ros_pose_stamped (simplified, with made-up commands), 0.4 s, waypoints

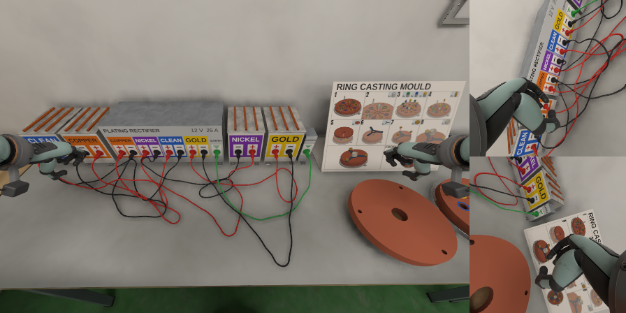R 471 -409 161, 11 -28 -96, 93 37 0, 9, tips 15 24 91, 15 55 91, 6 36 63. L 473 410 161, 10 28 -96, -93 36 0, 8, tips 14 -24 91, 15 -54 92, 5 -36 62. Base. Head 0 34. Camera 184 0 506, 70 0 -72, 0 -100 0
right_pose: {position: {x: 0.4714, y: -0.4091, z: 0.1609}, orientation: {x: 0.555, y: 0.818, z: -0.085, w: 0.123}}
right_gripper: {position: 0.0086}
right_thumb: {thumb_x: 0.0145, thumb_y: 0.0242, thumb_z: 0.0907}
right_index: {index_x: 0.0145, index_y: 0.0546, index_z: 0.0914}
right_middle: {middle_x: 0.0055, middle_y: 0.0362, middle_z: 0.0626}
left_pose: {position: {x: 0.4731, y: 0.4099, z: 0.1607}, orientation: {x: -0.559, y: 0.816, z: 0.085, w: 0.122}}
left_gripper: {position: 0.0085}
left_thumb: {thumb_x: 0.0143, thumb_y: -0.0243, thumb_z: 0.0910}
left_index: {index_x: 0.0145, index_y: -0.0545, index_z: 0.0917}
left_middle: {middle_x: 0.0052, middle_y: -0.0363, middle_z: 0.0623}
base: {forward: 0.0000, left: 0.0000, turn_left: 0.000}
head: {pan: 0.000, tilt: 0.600}

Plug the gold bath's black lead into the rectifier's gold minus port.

finished: true
